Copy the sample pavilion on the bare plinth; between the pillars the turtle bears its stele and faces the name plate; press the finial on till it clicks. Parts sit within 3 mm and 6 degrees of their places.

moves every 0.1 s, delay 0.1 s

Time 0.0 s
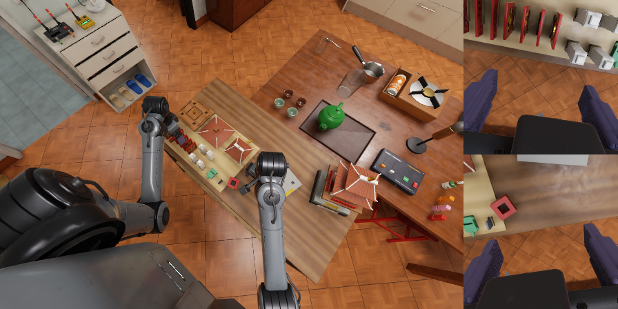C568 R528673290500600500576500435094e531646204 L437687346500600500576500435094e438651257 E541569

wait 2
Re508499501
Re514498502
Re513498503
Re510498503
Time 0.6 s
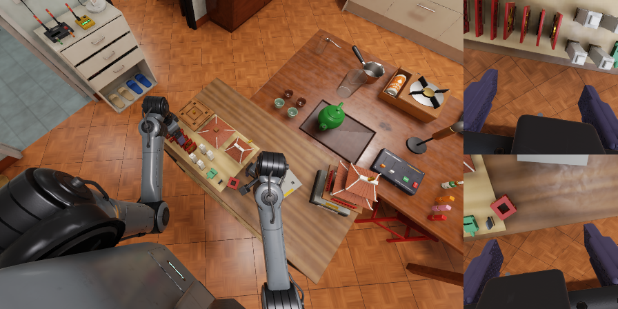C568 R528673290500600500576500435094e535645204 L437687346500600500576500435094e438651257 E541569

hold
hold
hold
B500501503
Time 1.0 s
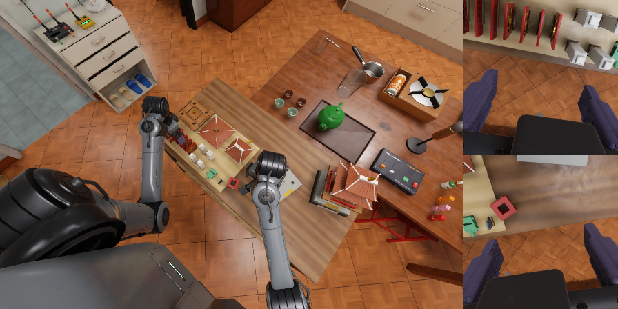C568 R528673290500600500576500435094e536645205 L437687346500600500576500435094e438651257 E541569

B498503511
B496506523
B494509536
B493512547
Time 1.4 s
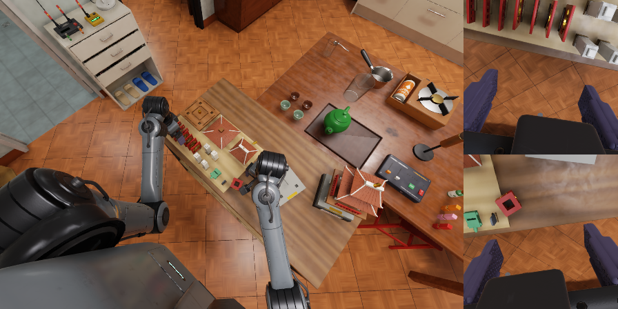C569 R525672291500600500578500437094e536644206 L433686344500600500578500437094e437650256 E541569

B491515556
B490517564
B489518569
B488519573
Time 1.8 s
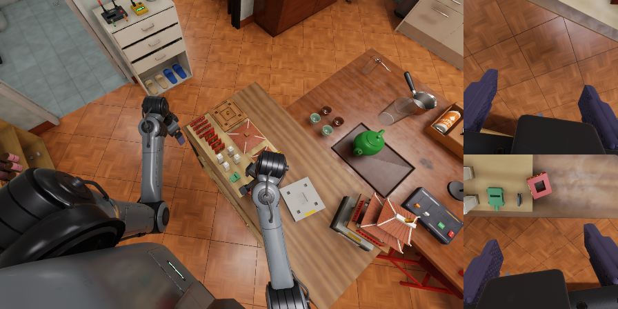C569 R523676289500600500579500439094e536648205 L429689340500600500579500439094e435654252 E541569

B487519575
B487519574
B488518571
B489517566
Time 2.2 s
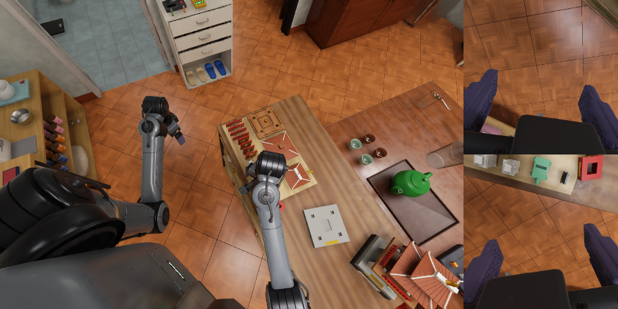C569 R518675291500600500579500439094e532647206 L424688341500600500579500439094e431653253 E541569

B490515560
B492513552
B494511541
B495508530
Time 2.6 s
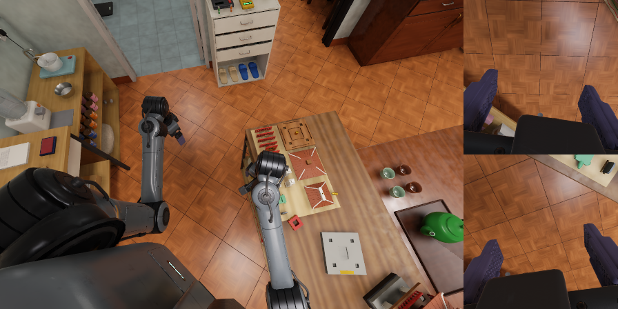C569 R522675290500600500577500437094e533647205 L429688344500600500577500437094e434653255 E541569

B497505518
B499502507
hold
hold
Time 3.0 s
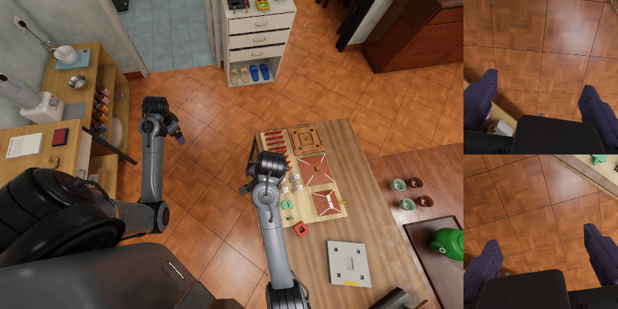C569 R526673290500600500576500435094e535645205 L435686346500600500576500435094e436651257 E541569

hold
hold
hold
R502500500500500500466
R509500497500503500500
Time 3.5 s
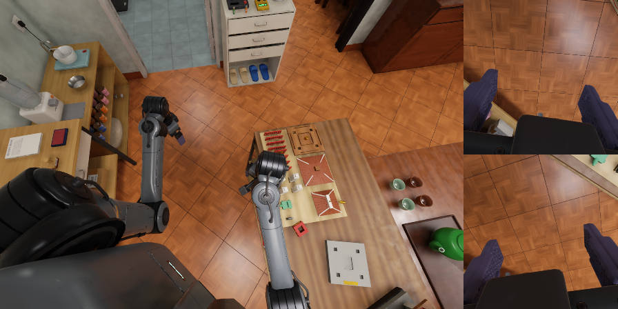C569 R525673290500600500576500435094e534645205 L434686345500600500576500435094e436651257 E541569

R518501494500506500500
R530512490500511500500
R539524487500515500500
R542530485500517500500
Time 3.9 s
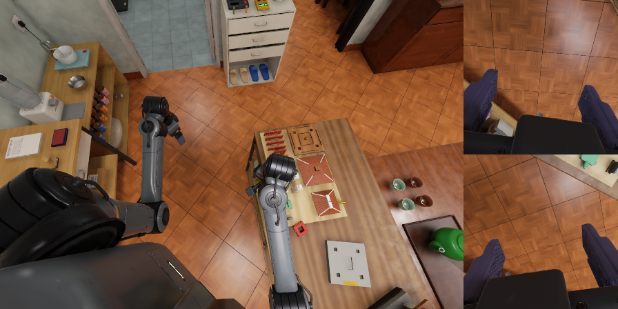C569 R536676286500600500567500426075e537646199 L434686346500600500576500435094e436651257 E541569

R542531486500518500500
R541532487500518499500
R540535487500518499500
R536540488500518500500
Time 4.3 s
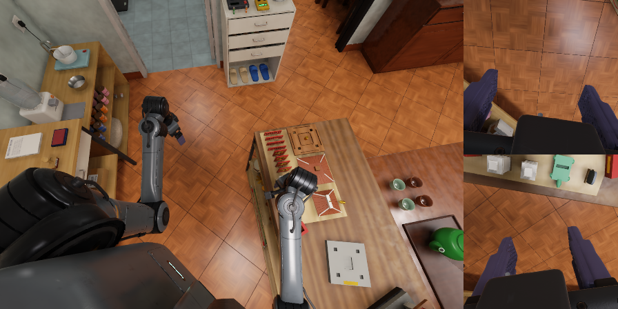C569 R557693280500600500541500409060e538648194 L434686345500600500576500435094e436651257 E541569

R530544490500518500500
R522547493500516499500
R514550496500512499500
R506547498500506499500
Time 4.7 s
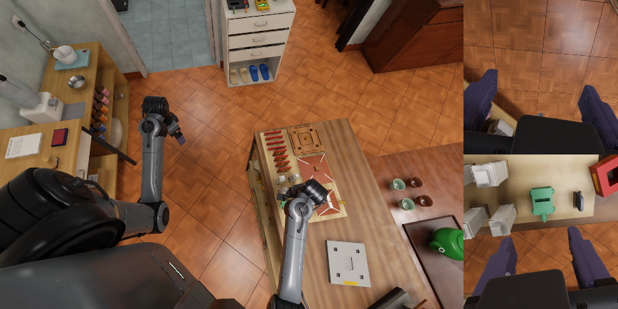C569 R567714276499600499518499402060e532648196 L434686345500600500576500435094e436651257 E541569

R501540500
R500529501
R499519501501500500500
R500509500
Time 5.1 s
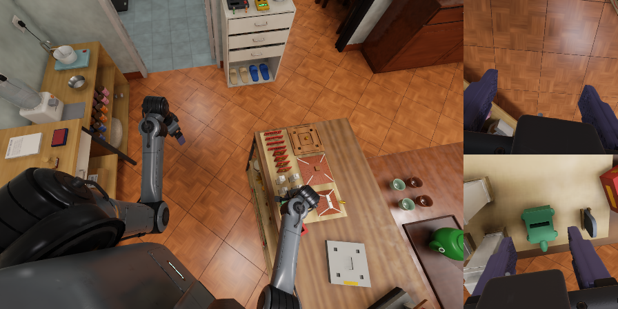C569 R568727276500600499517499401060e529647201 L434686345500600500576500435094e436651257 E541569

hold
hold
R500510501
R500519501
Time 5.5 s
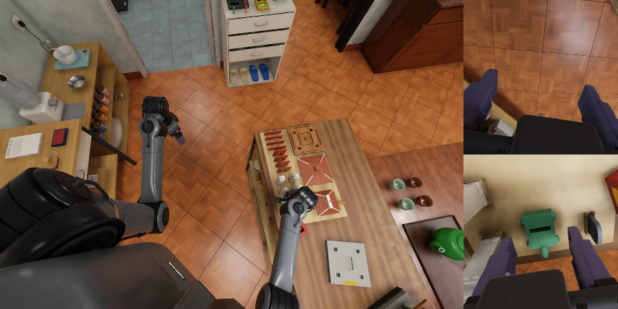C569 R568730276500600500516500401060e528646202 L434686345500600500576500435094e436651257 E541569

R500518501e503498505
R500514500e504499502
R500508499e502500501
hold
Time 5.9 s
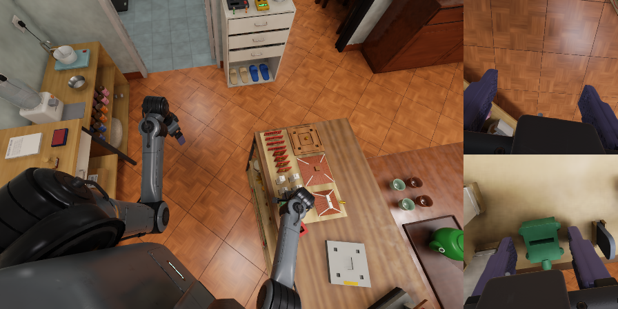C569 R567737276500600500516500401060e530646203 L434686345500600500576500435094e436651257 E541569

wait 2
R500500500500500500460
R500500500500500500460
R500500500500500500460
hold
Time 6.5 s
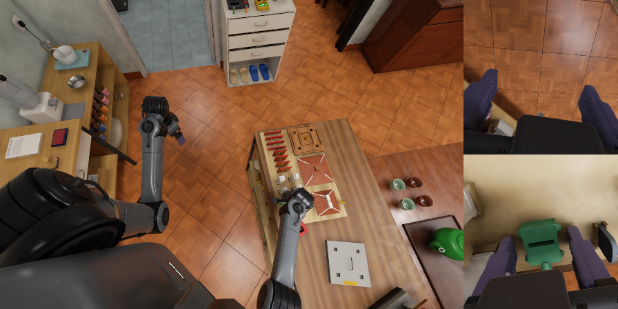C569 R567737276500600500516500401056e530646203 L434686345500600500576500435094e436651257 E541569

R500500500500500500460
R500500500500500500460
R500500500500500500490
R500500500500500500490
R500500500500500500490
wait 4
R500487500
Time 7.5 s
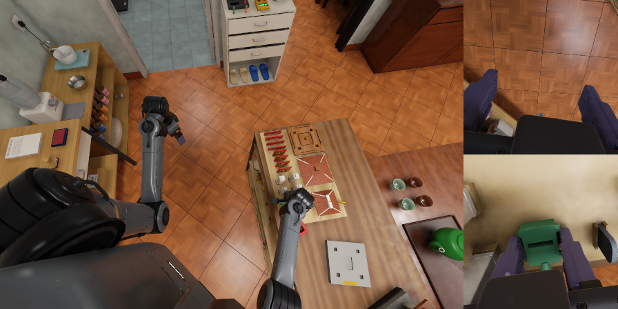C569 R567737276500600500516500401042e530646203 L434686345500600500576500435094e436651257 E541569

R501474499
R506472494500498500500
R512475488500494500500
R520481479500488500500
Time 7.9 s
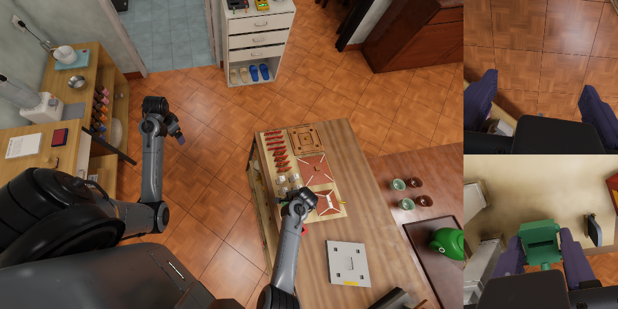C569 R569726274500600500519500402042e530648196 L434686346500600500576500435094e436651257 E541569

R527488473500484499500
R530495469501482498500
R530499469501481498500
R530500469500481498500
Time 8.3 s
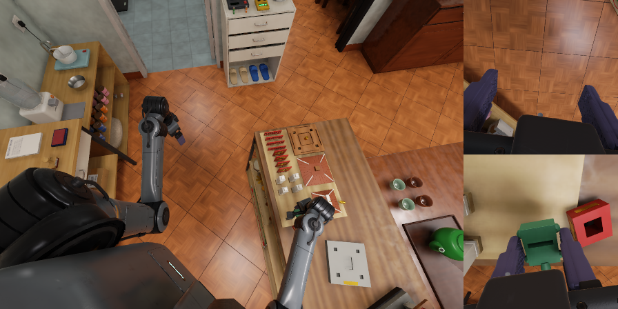C569 R581722262502600502543501410042e532650186 L434686345500600500576500435094e436651257 E541569

R531500470500481498500
R531500470500481498500
R530501469500482499500
R530501469500482498500
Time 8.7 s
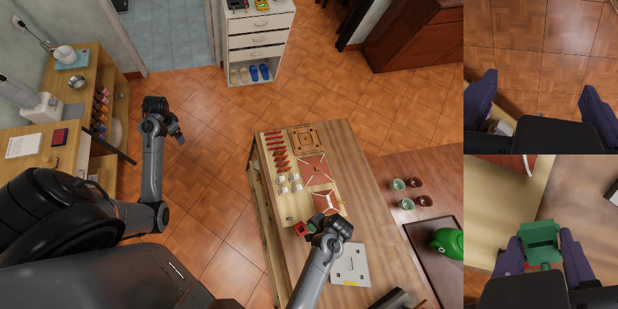C569 R595722249504600502568499426042e533650180 L434686345500600500576500435094e436651257 E541569

R531500469500481498500
R531500469500481498500
R530501470500482498500
R530501470500482498500
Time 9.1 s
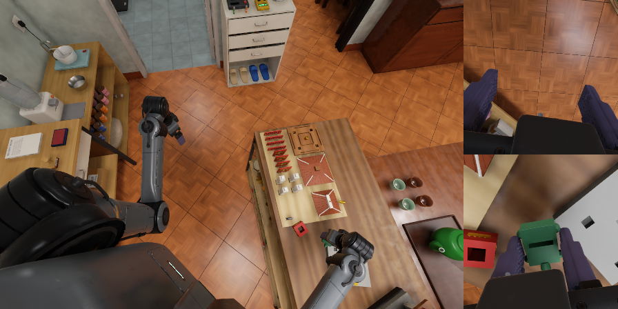C569 R610722233506600504588497452042e537650177 L434686345500600500576500435094e436651257 E541569

R531500469500481497500
R531501469499481497500
R529502470499482498500
R525507474499484498500
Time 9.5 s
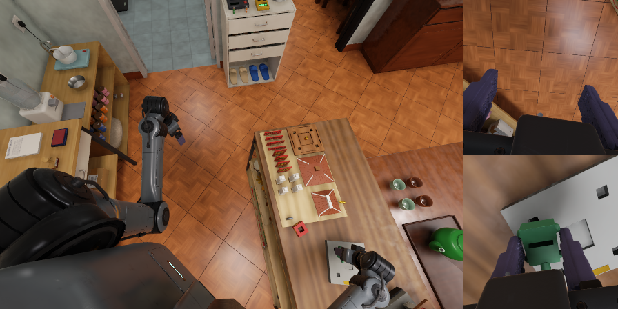C569 R622723221508600505597493476042e544649173 L434686345500600500576500435094e436651257 E541569

R520512479500486498500
R512514488500492499500
R505513496500498499500
R501509500
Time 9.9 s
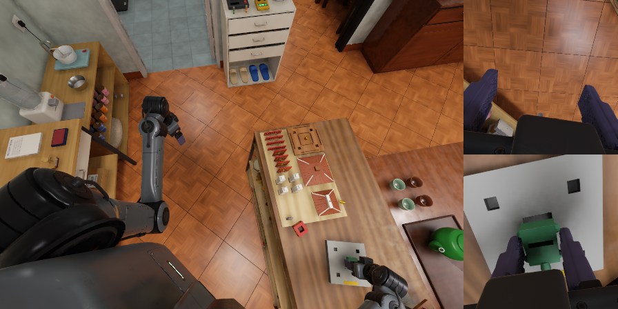C569 R630728214509599506599492492042e550647171 L434686345500600500576500435094e436651257 E541569

hold
R500500499
hold
hold
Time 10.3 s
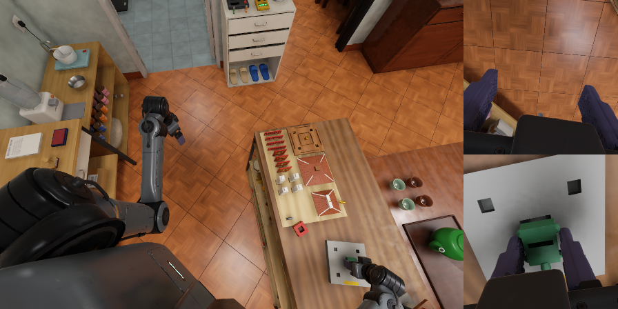C569 R630730213510599506599491492042e550647170 L434686345500600500576500435094e436651257 E541569

hold
R500504500
R499508500
R499507500
R500504500
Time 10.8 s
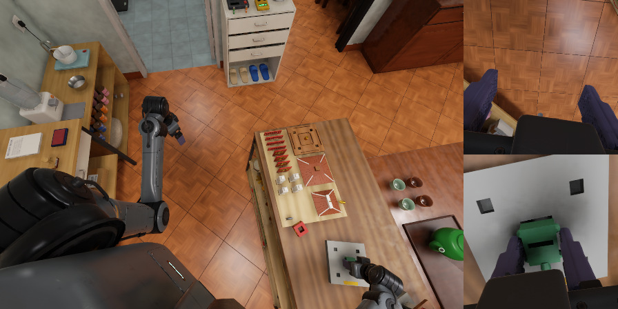C569 R629732213509599506599491492042e551647170 L434686345500600500576500435094e436651257 E541569

R499502499500500501500
R498501499499500503500
R499502499497500504500
R499502500496500505500
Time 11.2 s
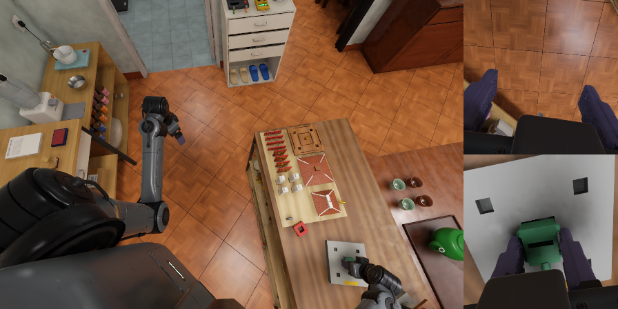C569 R629733213506600504600494492042e553647171 L434686345500600500576500435094e436651257 E541569

R500502500497500505500
R500502501497500504500
R500502501498500502500
R500503501
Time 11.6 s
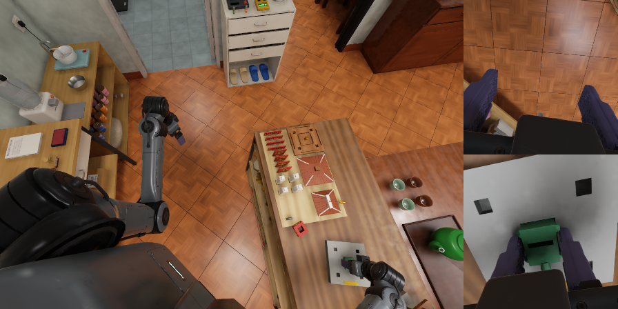C569 R629734213500600500600500493042e557645174 L434686345500600500576500435094e436651257 E541569

hold
R500501500
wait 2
R500501500500500500518
hold
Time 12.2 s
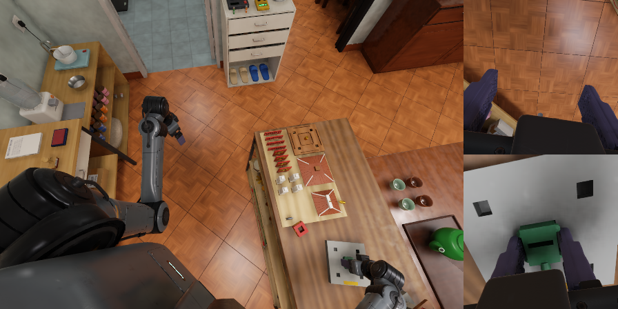C569 R629735213500600500600500493042e557645175 L434686345500600500576500435094e436651257 E541569

hold
hold
hold
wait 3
R499492501
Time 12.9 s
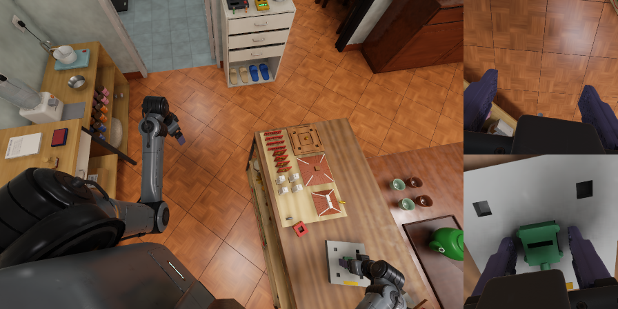C569 R629735213500600500600500493060e557645175 L434686345500600500576500435094e436651257 E541569

R497484502500501500500
R491483507500505500500
R483487513500510500500
R476492518500514500500
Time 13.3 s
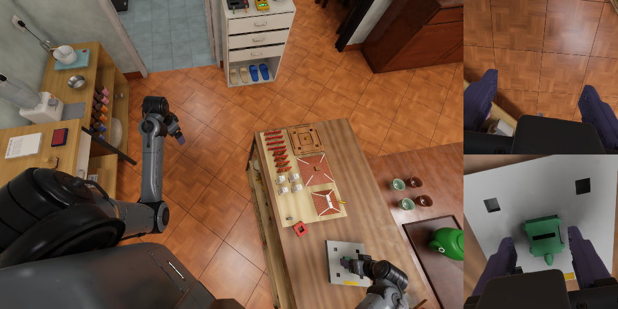C569 R627728216500600500599500487060e551647175 L434686345500600500576500435094e436651257 E541569

R473494521500517500500
R472495522500518500500
R472496522500518500500
R471496522500518501500
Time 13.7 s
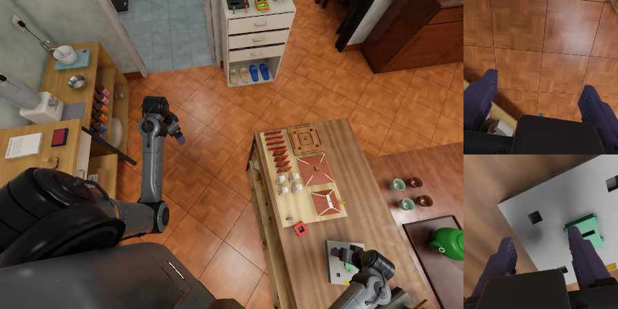C569 R614726225500600500592500462060e540650177 L434686346500600500576500435094e436651257 E541569

R472496522500518500500
R472496522500518500500
R471496522500518500500
R471496523500518500500
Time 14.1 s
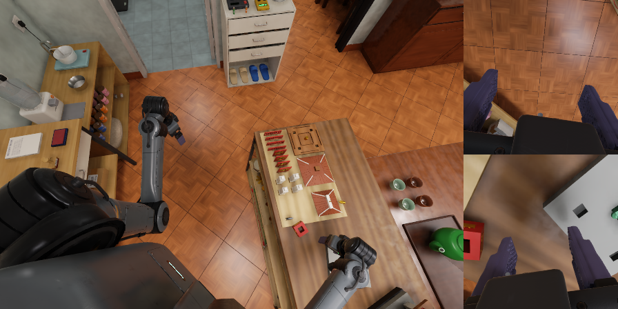C569 R600724236500600500576500435060e533651178 L434686345500600500576500435094e436651257 E541569

R472496522500518500500
R472496522500518500500
R471496522500518501500
R471496522500519501500
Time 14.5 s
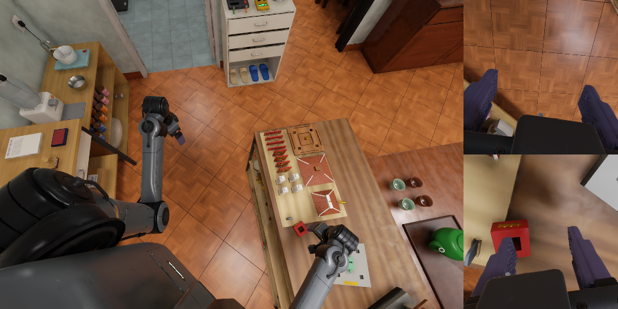C569 R589722244500600500557500418060e529651178 L434686345500600500576500435094e436651257 E541569

R472496522500518500500
R472497522500518500500
R473499522500518500500
R477504519500516500500
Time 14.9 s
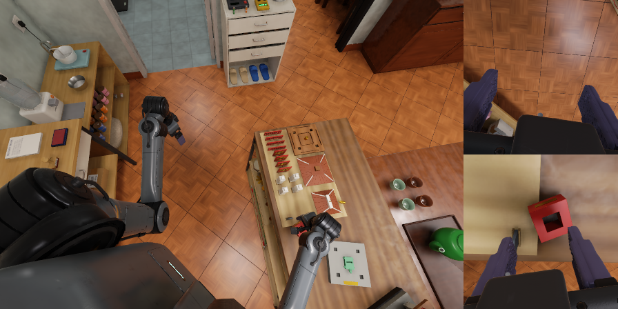C569 R576720254500600500531500405060e528651180 L434686345500600500576500435094e436651257 E541569

R481508514500513500500
R489512508500507500500
R496513503
R500508501
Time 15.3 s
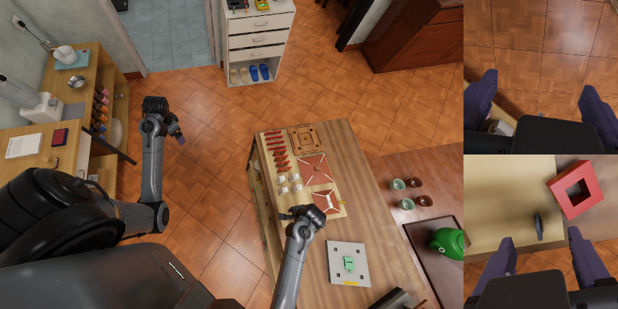C569 R569725259500600500516500401060e526650183 L434686346500600500576500435094e436651257 E541569

R500503500
hold
hold
R500499500500500500470
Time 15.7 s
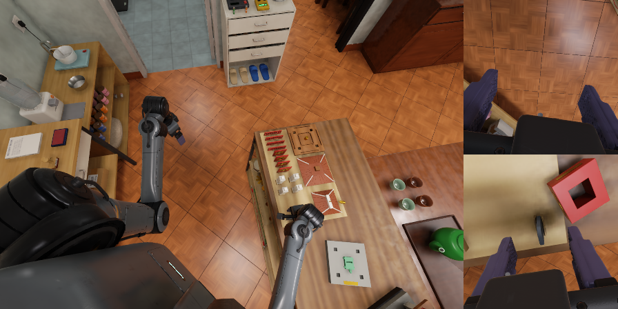C569 R569726259500600500516500401060e526650184 L434686345500600500576500435094e436651257 E541569

hold
hold
hold
hold
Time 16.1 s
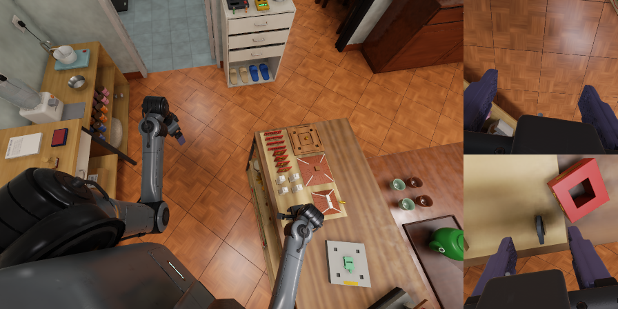C569 R569726260500600500516500401046e526650184 L434686345500600500576500435094e436651257 E541569

hold
hold
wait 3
R500508500
R499515501
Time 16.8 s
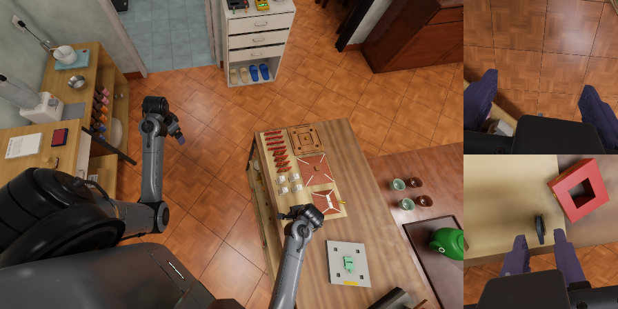C569 R569726260500600500516500401030e526650184 L434686345500600500576500435094e436651257 E541569

R498515501
R499511500
R500506499
hold
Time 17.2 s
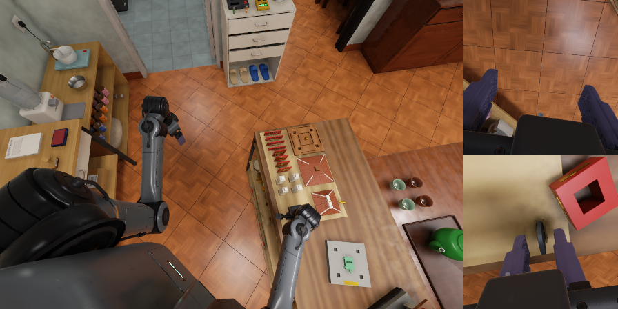C569 R569732260500600500516500401030e525650186 L434686345500600500576500435094e436651257 E541569

hold
R500500500501500500470
hold
hold
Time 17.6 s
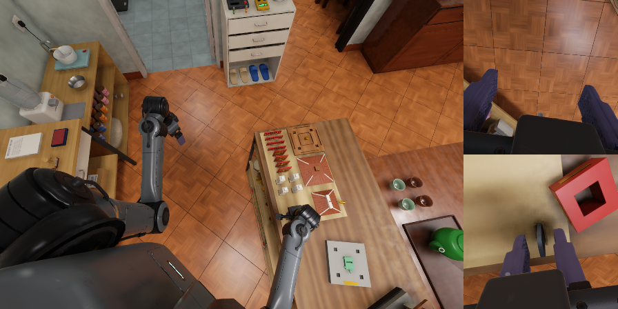C569 R569732260500600501516501401030e525650186 L434686345500600500576500435094e436651257 E541569

hold
hold
hold
hold
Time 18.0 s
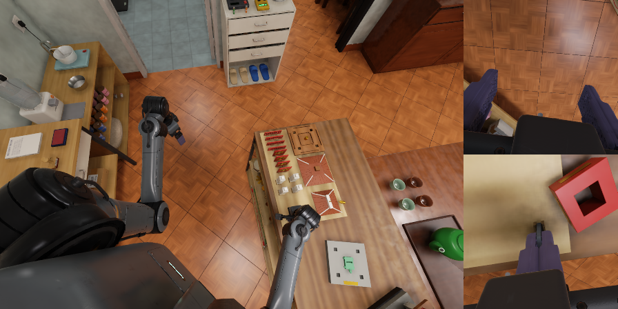C569 R569732260500600501516501401004e525650186 L434686345500600500576500435094e436651257 E541569

hold
hold
hold
R500488500
R502477499499500500500
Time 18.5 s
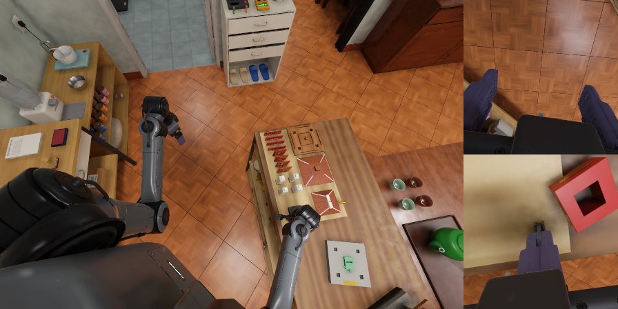C569 R569732260500600500516500401004e525650185 L434686345500600500576500435094e436651257 E541569

R509474494498500499500
R518475488497501499500
R530481478494503498500
R540489472491504497500
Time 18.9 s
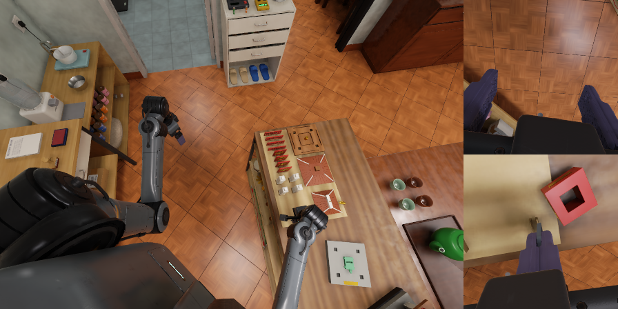C569 R574721256502600497515497401004e531651180 L434686345500600500576500435094e436651257 E541569

R544495469490504496500
R544498468490504496500
R544499467491504495500
R544499468491504495500
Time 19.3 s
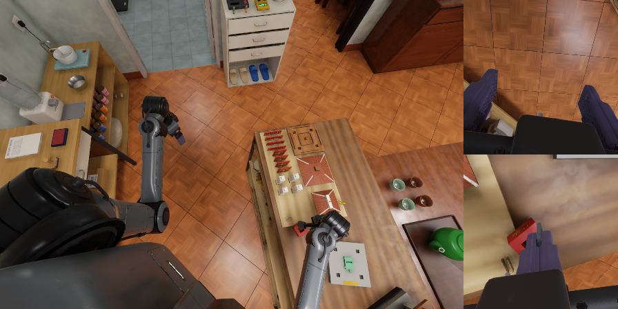C569 R594718242507598482508481402004e544649177 L434686345500600500576500435094e436651257 E541569

R544499468491504495500
R544498469491504495500
R544499468491504495500
R543501469491504494500
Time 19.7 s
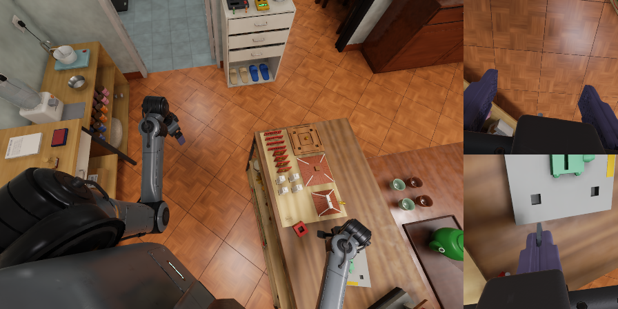C569 R614718227513594468500468405004e556646175 L434686345500600500576500435094e436651257 E541569

R536506474492503495500
R527511480494502496500
R514514489
R505513496499500499500
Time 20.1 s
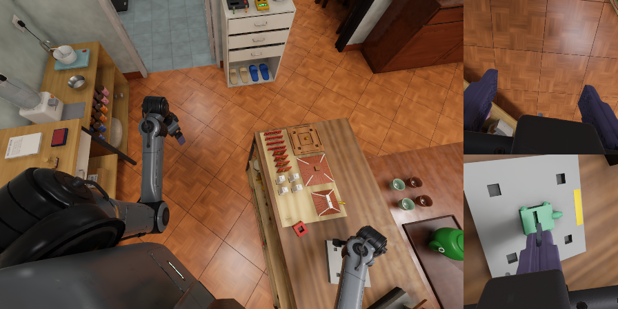C569 R628721217517589457493458410004e562643178 L434686346500600500576500435094e436651257 E541569

R500508500
R500503501
hold
hold
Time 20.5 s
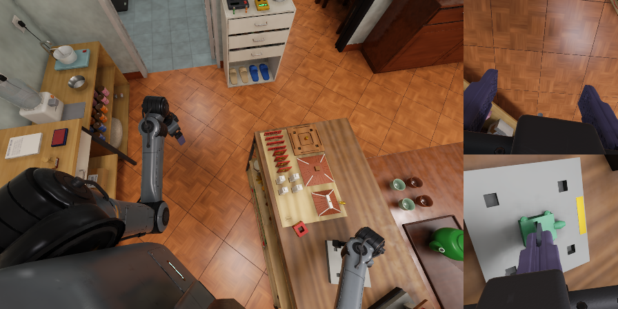C569 R629724216518589457493458410004e562643179 L434686345500600500576500435094e436651257 E541569

hold
R500503501
R501505501
R501505501
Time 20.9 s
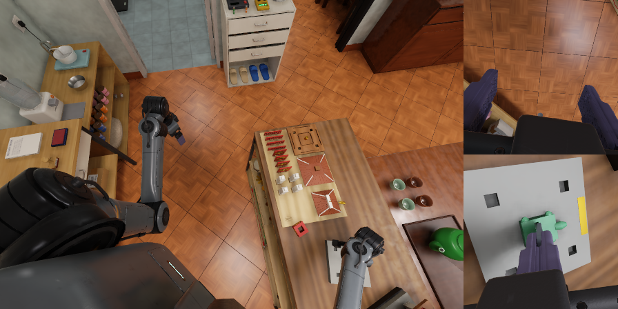C569 R629726217518589457493458410004e562643180 L434686345500600500576500435094e436651257 E541569

R500504501502500500500
R499502500508500499500
R499501500515500499500
R498501499518500499500
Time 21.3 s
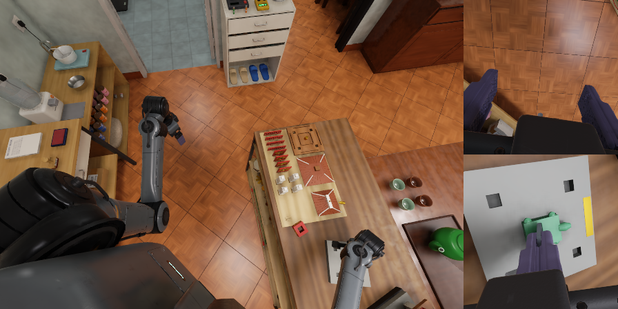C569 R629727216518594471492472404004e557645177 L434686345500600500576500435094e436651257 E541569

R498500499518500498500
R498500499518500498500
R498501499518500499500
R498501499512500501500
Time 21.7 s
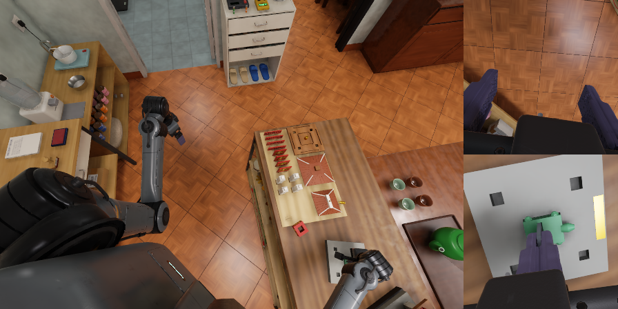C569 R628727215520598494492495400004e542649175 L434686345500600500576500435094e436651257 E541569

R499501499505500504500
R501501500502500509500
R502502500502500512500
R502502500501500511500
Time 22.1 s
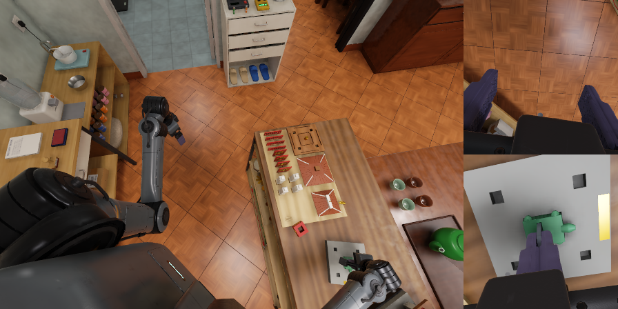C569 R629727214508600500492500400004e544649180 L434686345500600500576500435094e436651257 E541569

R501502500500500508500
R501503500500500505500
R501503500
R500502500
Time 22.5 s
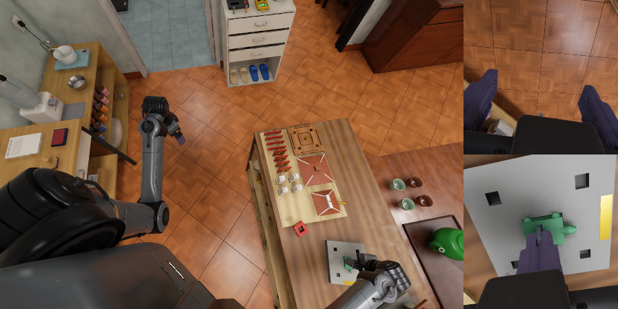C569 R629729214500600500492500400004e548648183 L434686345500600500576500435094e436651257 E541569

hold
hold
R500500500500500500516
hold
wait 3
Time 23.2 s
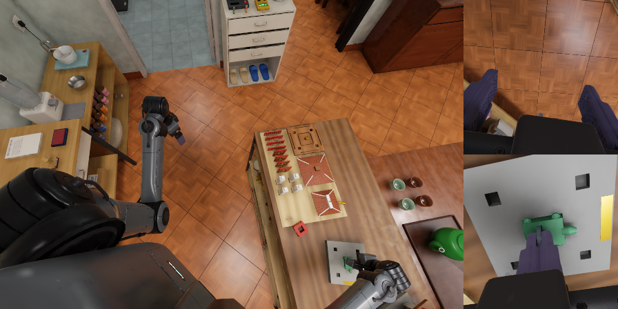C569 R629729214500600500492500400020e548648183 L434686345500600500576500435094e436651257 E541569

hold
hold
hold
R500489501500500500518
R498478503
